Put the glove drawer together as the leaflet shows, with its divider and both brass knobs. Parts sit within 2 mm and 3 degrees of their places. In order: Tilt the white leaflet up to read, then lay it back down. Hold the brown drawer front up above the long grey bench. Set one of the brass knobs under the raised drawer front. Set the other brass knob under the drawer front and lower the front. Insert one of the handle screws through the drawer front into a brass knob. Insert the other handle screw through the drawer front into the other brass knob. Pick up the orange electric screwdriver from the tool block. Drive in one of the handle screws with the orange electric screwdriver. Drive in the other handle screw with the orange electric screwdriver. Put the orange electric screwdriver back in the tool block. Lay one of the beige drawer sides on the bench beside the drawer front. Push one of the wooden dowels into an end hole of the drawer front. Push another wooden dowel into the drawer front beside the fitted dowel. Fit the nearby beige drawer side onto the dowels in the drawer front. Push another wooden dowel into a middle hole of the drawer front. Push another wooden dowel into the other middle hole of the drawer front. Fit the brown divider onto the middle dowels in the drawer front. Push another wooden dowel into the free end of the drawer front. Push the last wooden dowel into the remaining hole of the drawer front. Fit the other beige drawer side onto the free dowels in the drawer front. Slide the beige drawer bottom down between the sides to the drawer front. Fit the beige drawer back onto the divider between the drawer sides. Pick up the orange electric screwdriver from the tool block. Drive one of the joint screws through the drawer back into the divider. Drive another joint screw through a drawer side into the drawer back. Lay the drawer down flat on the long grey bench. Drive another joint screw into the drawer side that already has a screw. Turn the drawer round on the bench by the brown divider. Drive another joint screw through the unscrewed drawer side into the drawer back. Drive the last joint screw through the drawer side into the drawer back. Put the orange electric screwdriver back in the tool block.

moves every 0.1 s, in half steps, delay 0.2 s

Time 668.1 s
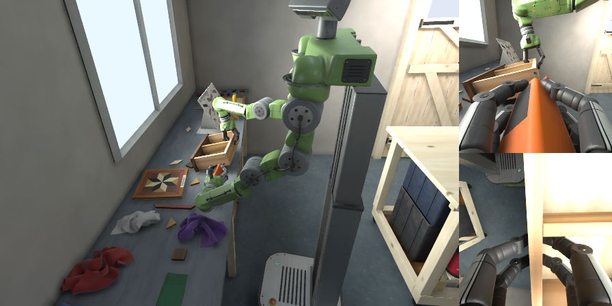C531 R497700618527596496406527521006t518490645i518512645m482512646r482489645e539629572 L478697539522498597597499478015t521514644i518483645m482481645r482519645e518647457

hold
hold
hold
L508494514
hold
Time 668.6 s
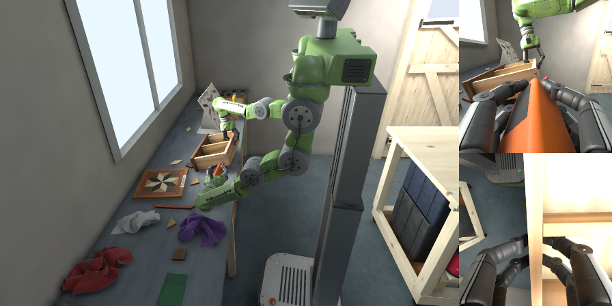C531 R497701618527596495406527521006t518490645i518512645m482512646r482489645e539629572 L478697539522498597597499478015t521514644i518483645m482481645r482519645e518647457

hold
hold
hold
hold
L508496514
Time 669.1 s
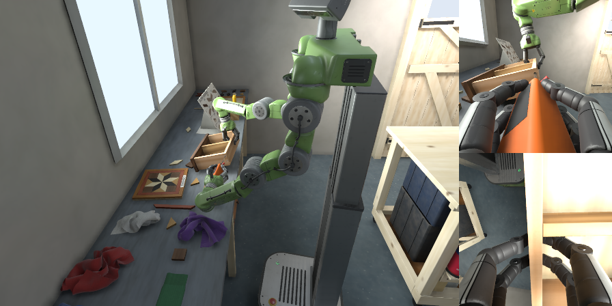C531 R497701618527596495406527521006t518490645i518512645m482512646r482489645e539629572 L478697540522498598598498478015t521514644i518483645m482481645r482519645e518647457

hold
hold
hold
L508494514
hold
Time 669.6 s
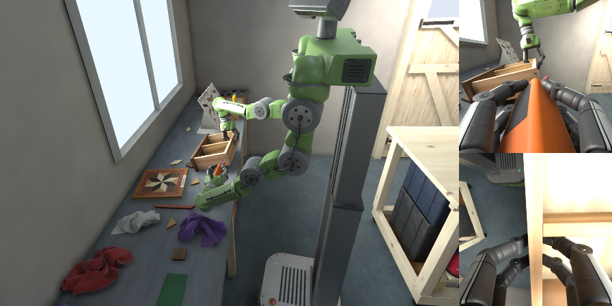C531 R497701618527596496406527521006t518489645i518512645m482512646r482489645e539629572 L478697540522498597597498478015t521514644i518483645m482481645r482519645e518647457

hold
hold
hold
L508494514
hold
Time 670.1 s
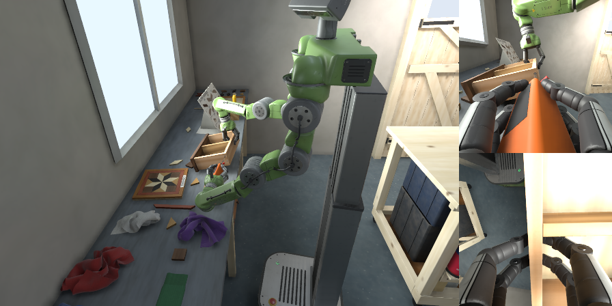C531 R497701618527596495406527521006t518490645i518512645m482512646r482489645e539629572 L478697540522498598597498478015t521514644i518483645m482481645r482519645e518647457

hold
hold
hold
L508494514
hold
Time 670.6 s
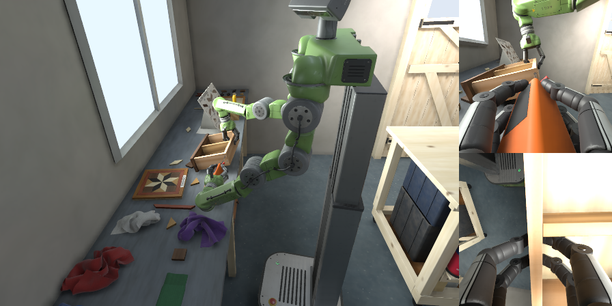C531 R497701618527596496406527521006t518490645i518512645m482512646r482489645e539629572 L478697540522498598597498478015t521514644i518483645m482481645r482519645e518647457

hold
hold
L508496514
hold
L508494514
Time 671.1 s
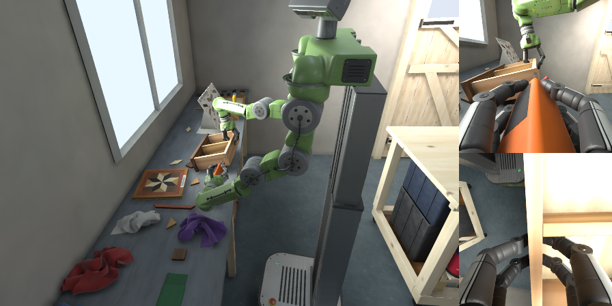C531 R497701618527596496406527521006t518490645i518512645m482512646r482489645e539629572 L478697541522498598598498478015t521514644i518483645m482481645r482519645e518647457

L509494516
hold
hold
hold
hold
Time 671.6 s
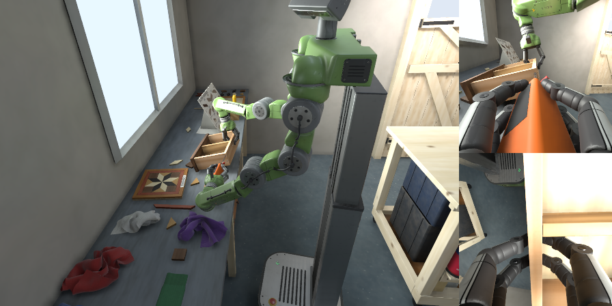C531 R497701618527596496406527521006t518489645i518512645m482512646r482489645e539629572 L479697541522498598598498478015t521514644i518483645m482481645r482519645e518647457

hold
hold
hold
hold
hold
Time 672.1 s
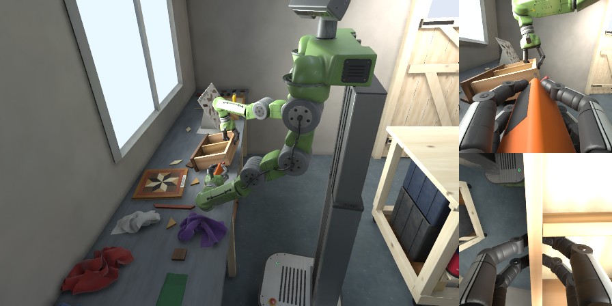C531 R497701618527596496406527521006t518489645i518512645m482512646r482489645e539629572 L479697541522498598598498478015t521514644i518483645m482481645r482519645e518647457

hold
L508494514
hold
hold
hold
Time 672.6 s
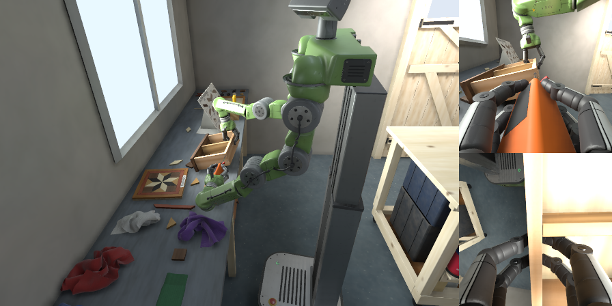C531 R497701618527596496406527521006t518489645i518512645m482512646r482489645e539629572 L479697541522498598598498478015t521514644i518483645m482481645r482519645e518647458

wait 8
R499496487 L506494503
R499496490 L503494492
R500496497 L501496480
R501494501 L500496470
L495496463
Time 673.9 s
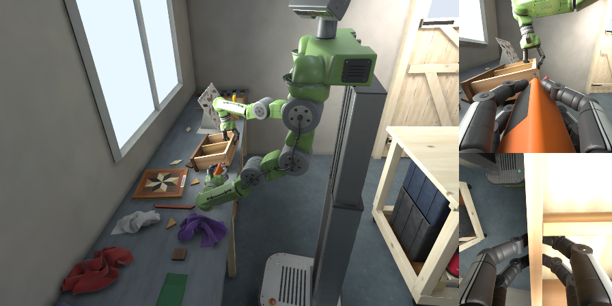C531 R497701618527596495406527521006t518489645i518512645m482512646r482489645e539629572 L479697540522499598598499478015t521514644i518483645m482481645r482518645e519647457

L493496463
L497498476
hold
hold
hold
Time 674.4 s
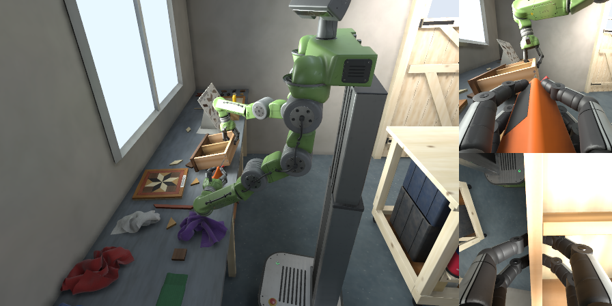C531 R497701618527596495406527520006t518490645i518512645m482512646r482489645e539629572 L477697533523498597597500477015t521514644i518483645m482481645r482518645e519647454

hold
R504498499501500501500
R507502499503500506500e500500500 Le504508499
R511510498501500510500
R514518495502500514500
R519524494505502517500
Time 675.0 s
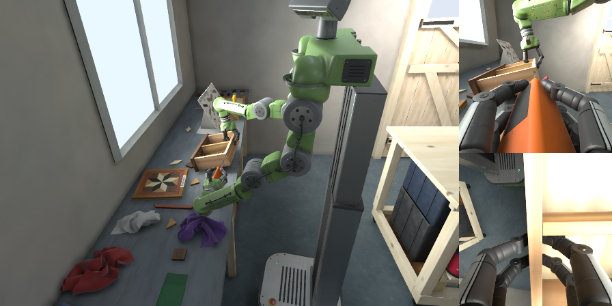C531 R497701619525597495406526520006t518489645i518512645m482512646r482489645e540629572 L477697533523498597597500477015t521514644i518483645m482481645r482518645e519647454

R519528494505502520500
R519530494505500520500
R519530494505500520500
R516528493505500517500
R514524495504500516500
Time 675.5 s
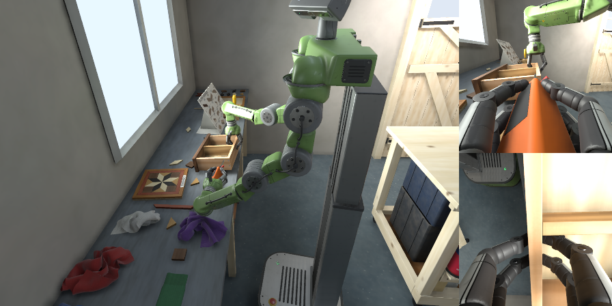C531 R501709618510599498403510521006t518489645i518512645m482512646r482489645e550636566 L477697533523498597597500477015t521514644i518483645m482481645r482518645e519648454

R510516496502500511500
R506508497501502507500
R503500497501502504500
R503498497501500501500
hold
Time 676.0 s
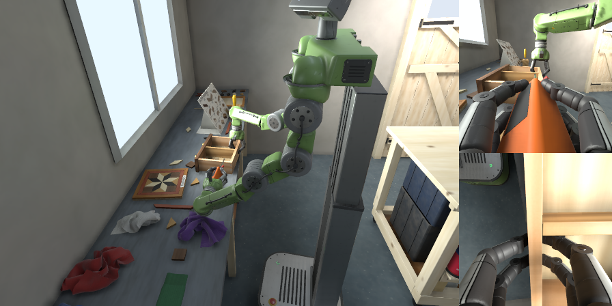C531 R503716617498600501402498521006t518489645i518512645m482512646r482489645e557642561 L477697533523498597597500477015t521514644i518483645m482481645r482518645e519648454

hold
Rt500519490i500472485m500470484r500528484e500512500 L499466499494500503500
Rt500499500i500499500m500499500r500501500 L499440499490502504500
Ri500501500m500501500r500499500 L501450499496500501500
Rt500499500i500501500m500501500 L506484497506498497500
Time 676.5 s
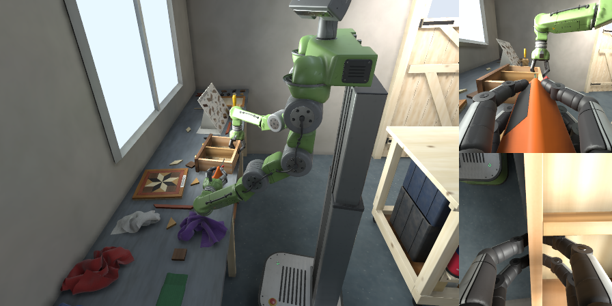C531 R503716617498600501402498521007t518489645i518512645m482512646r482489646e557643561 L477695533523500597597500477015t521514644i518483645m482481645r482518645e521647453

Rt500499499i500501499m500501499r500499499 L504498499509498497500
R501496499t500498499i500501499m500501499r500498499
R501478499t500491500i500508500m500509499r500489500
R503454497t500488502i500512501m500512500r500488501
R506428497t500491502i500509501m500509501
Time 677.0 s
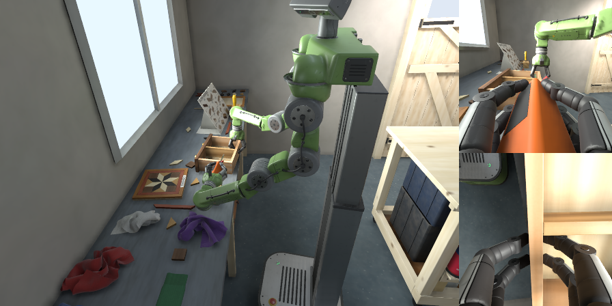C531 R503715617498600501402497521013t518486645i518515645m482515646r482486645e558643561 L477689533522499598598500478015t521514644i518483645m482481645r482518645e524646453

R507418496500496500500t500495501
R511430498500476500500m500501500
R517454498499456499500
R523478501499444499500
R523490501500438500500
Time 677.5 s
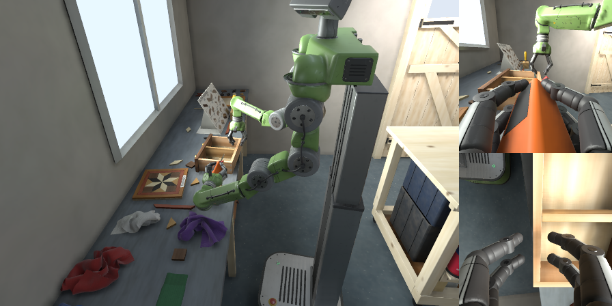C531 R504700617497600502401497515035t518474646i518526646m482526647r482475646e559639560 L478689533522498597598500478015t521514644i518483645m482481645r482518645e524646453

R524496499500436500500 L501498499
R525496501499438499500
R524498502497438497500
R524500502499436496500
R524500502499436496500
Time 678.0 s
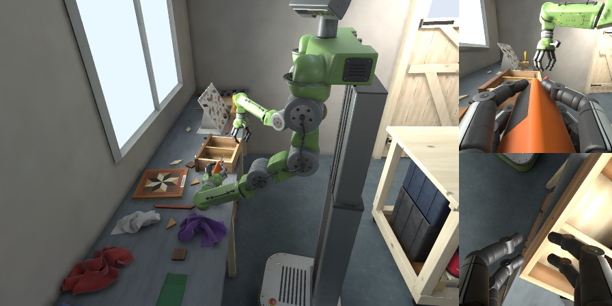C531 R510697617497600500408497462035t518474646i518526646m482526646r482475646e562640559 L477689533522498598598500478015t521514644i518483645m482481645r482518645e524646453

R523498501499438496500
R524496497501440499500
R526496495503446500500e513520488 Le499498501
R524496494504456502500
R517496495501468501500
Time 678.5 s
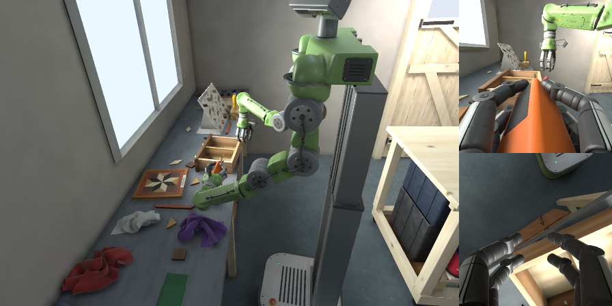C531 R515697618501600498443499418035t518474646i518526646m482526646r482475646e563642559 L477690533522498598598500478015t521514644i518483645m482481645r482518645e524646453

R510496496501482501500
hold
hold
hold
hold
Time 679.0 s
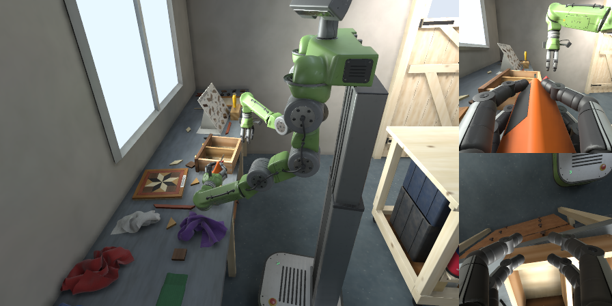C531 R519696617500600500465500406035t518474646i518526646m482526646r482475646e565645556 L477689533522498598598500478015t521514644i518483645m482481645r482518645e523646453

hold
hold
R503500497
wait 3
B503500502
B512499509
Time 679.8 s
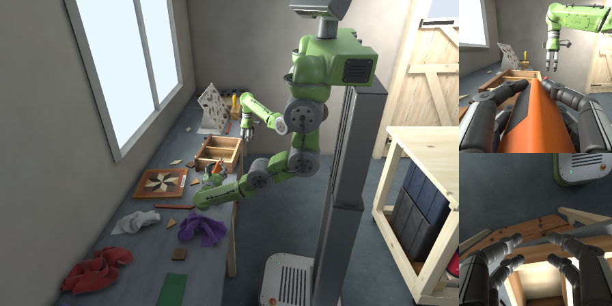C531 R519696617500600500464500407035t518474646i518526646m482526646r482475646e565645556 L477689533522498598598500478015t521514644i518483645m482481645r482518645e524646453

B525499518
B537499526
B545499531
B547498533
B544498532
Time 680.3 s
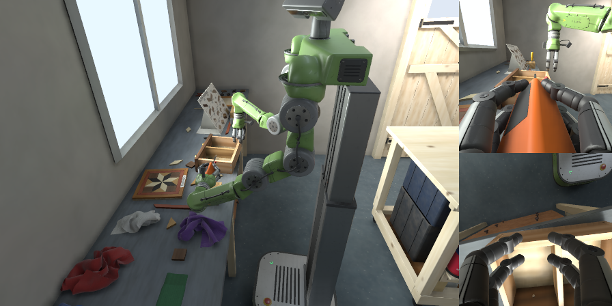C531 R502696616499600500470500405035t518474646i518526646m482526646r482475646e554645558 L465689530516499599599500484015t521514644i518483645m482481645r482518645e516646452

B536499526
B525499518
B511500508
hold
hold
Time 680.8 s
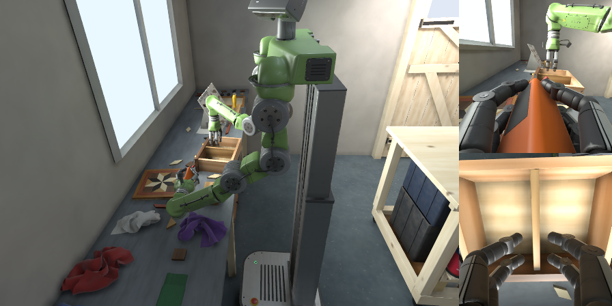C531 R470697613501600500479500402035t518474646i518526646m482526646r482475646e527645560 L441690524508499600600499492015t521514644i518483645m482481645r482518645e501646451

hold
hold
hold
hold
hold
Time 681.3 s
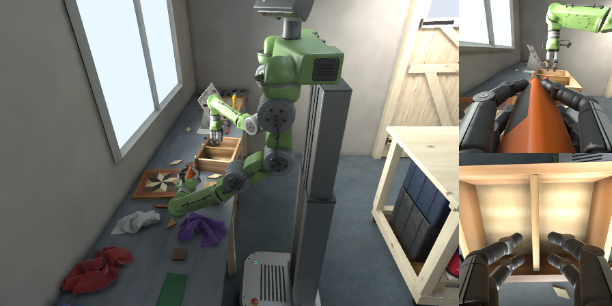C531 R472696613500600500479500402035t518474646i518526646m482526646r482475646e526645560 L443689524507498600600500493015t521514644i518483645m482481645r482518645e500646451

hold
hold
hold
R501524499500500503500
R500550500501500504500
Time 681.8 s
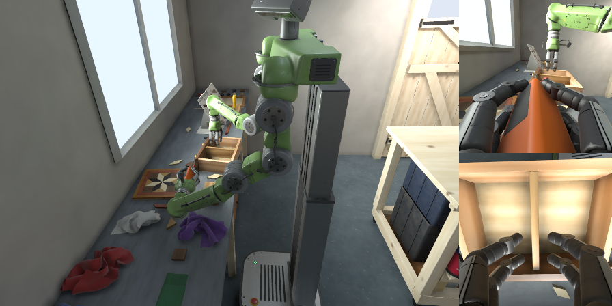C531 R472696613500600500479500402035t518474646i518526646m482526646r482475646e526645560 L443689524507498600600500493015t521514644i518483645m482481645r482518645e500646451

R503562500501500504500
R501558499
R501548499
R501536499
R503520500
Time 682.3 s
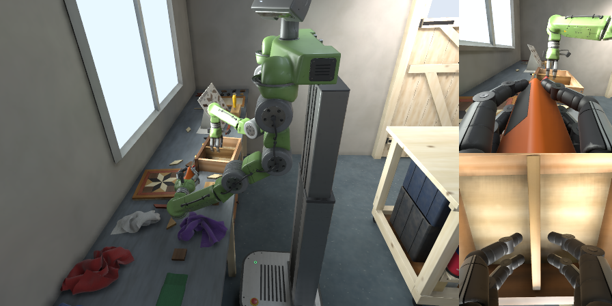C531 R471709613498600500479500402035t518474646i518526646m482526646r482475646e528649559 L442690524507498600600500493015t521514644i518483645m482481645r482518645e500646451

R501506499
hold
hold
hold
hold
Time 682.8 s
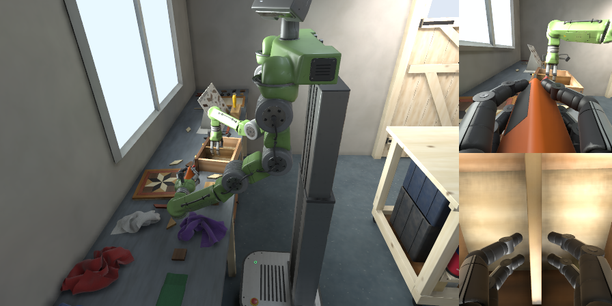C531 R471713613497600501479500402035t518474646i518526646m482526646r482475646e528650559 L443689524507498600600500493015t521514644i518483645m482481645r482518645e500646451

hold
R500498500
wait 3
Rt500505500i500495500m500495500r500505500
hold
Rt500505500
Rt500505500i500495500m500495500r500505500
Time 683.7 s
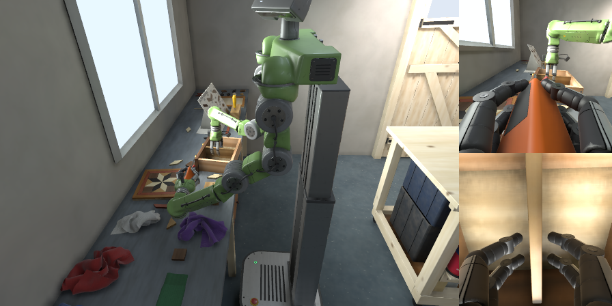C531 R471713614497600501479500402034t518475646i518525646m482525646r482475646e528650559 L443689524507498600600500493015t521514644i518483645m482481645r482518645e500646451

Rt500505500m500495500
Rt500505500i500496500m500495500r500505500
Rt500505500i500495500m500495500r500505500
Rt500505500m500495500r500505500
Rt500505500i500495500m500495500r500505500
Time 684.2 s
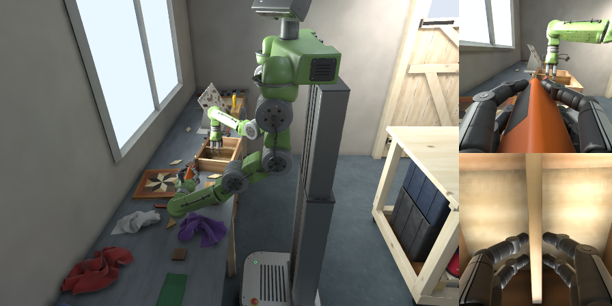C531 R471713614497600501479500402018t518484646i518518646m482517646r482483646e528650559 L443689524507498600600500493015t521514644i518483645m482481645r482518645e500646451

Rt500499500i500495500m500500499r500505500
Rt500501499i500498499m500498499r500501499
Rt500516492i500478489m500477489r500521489
Rt500530483i500461474m500459474r500539474
Rt500537474i500451460m500451460r500549460
Rr500547460
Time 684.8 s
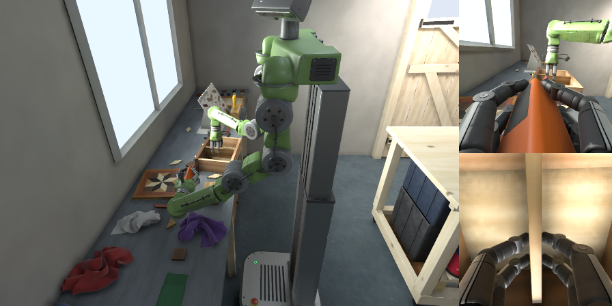C531 R471713613497600501479500402009t518488646i518513646m482513646r482488646e528650559 L443689524507498600600500493015t521514644i518483645m482481645r482518645e500646451

Rr500547461
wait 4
R503494497
hold
hold
R503486497
R503478497
R500468500
R500460500
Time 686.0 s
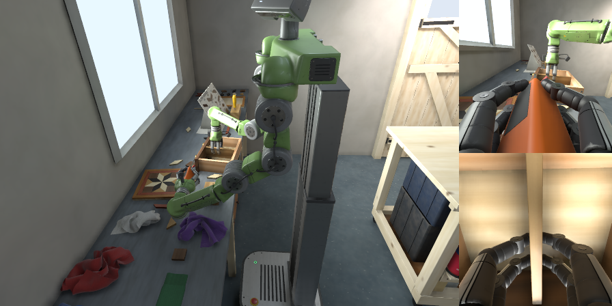C531 R471713613498600500479500402007t518490645i518512646m482512646r482489645e528650558 L442690524507499600600500493015t521514644i518483645m482481645r482518645e500646451

R500458497
R502452496
R501462499
R501478499
hold
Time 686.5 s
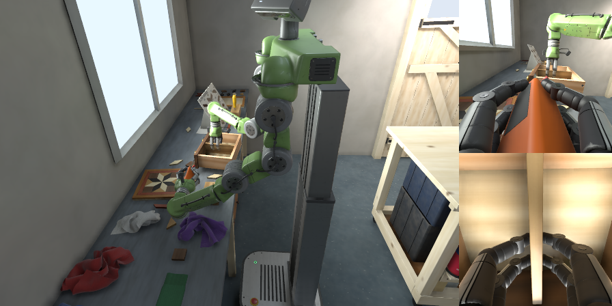C531 R471705613497600501479500402007t518490645i518512646m482512646r482489645e528648558 L442689524507499600600500493015t521514644i518483645m482481645r482518645e500646451

hold
hold
hold
hold
R503492494
hold
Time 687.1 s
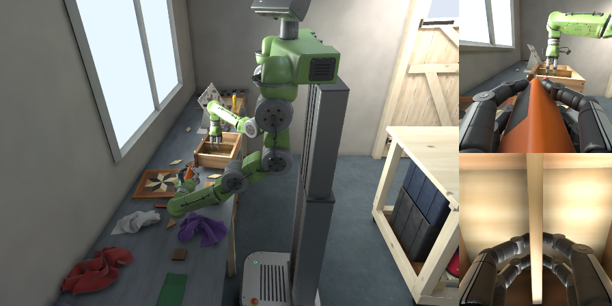C531 R471705614498600501479500402007t518490645i518512646m482512646r482489645e528648559 L442690524507499600600500493015t521514644i518483645m482481645r482518645e500646451

R503490497
hold
hold
hold
R503490497500512500500
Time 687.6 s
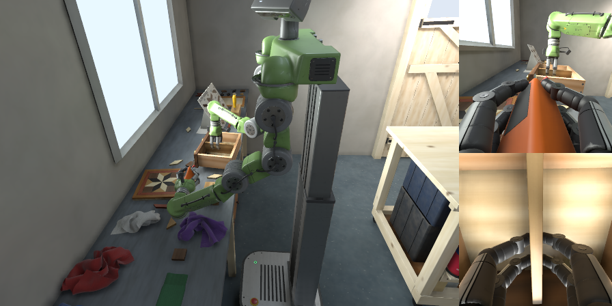C531 R471705613497600501479500402007t518490645i518512646m482512646r482489645e528648559 L442690524507499600600500493015t521514644i518483645m482481645r482518645e500646451

R503490497500526500500
R503490497501534501500
R506490497501536501500
R506490497500540500500
R506490497500544500500
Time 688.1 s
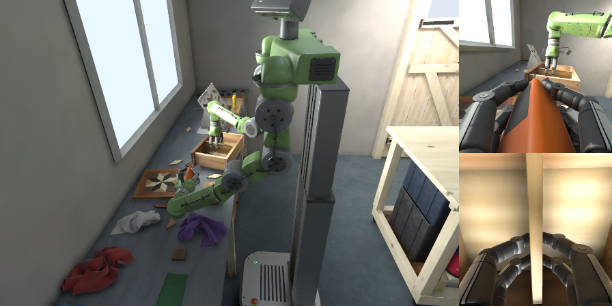C531 R471705614497600502461500408007t518490645i518512646m482512646r482490645e528647558 L442690524507499600600500493015t521514644i518483645m482481645r482518645e500646451

R503490497500548500500
R504490499500550500500
R504490499500554500500
R504488499501556501500t500535476i500452460
R506490497500558500500
